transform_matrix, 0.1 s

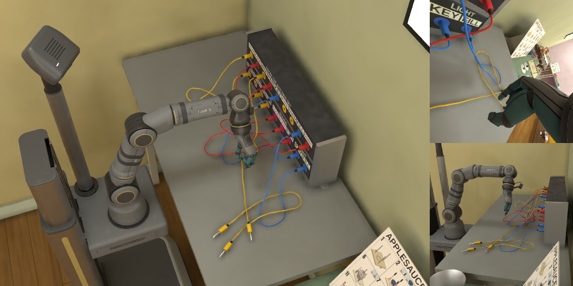R 449 -104 136, -30 7 -95, 27 -95 -16, 18, tips 13 18 104, 13 61 105, 5 36 62. Base. Camera 9 -1135 1580, 20 61 -77, 94 -34 -2
matrix: 0.914 0.274 -0.300 0.449 0.309 -0.949 0.072 -0.104 -0.265 -0.158 -0.951 0.136; gripper: 0.018; thumb: 0.013 0.018 0.104; index: 0.013 0.061 0.105; middle: 0.005 0.036 0.062
base: 0.000 0.000 0.000

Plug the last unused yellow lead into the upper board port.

matrix: 0.790 0.355 -0.501 0.404 0.345 -0.931 -0.116 -0.171 -0.507 -0.082 -0.858 0.107; index: 0.013 0.060 0.105
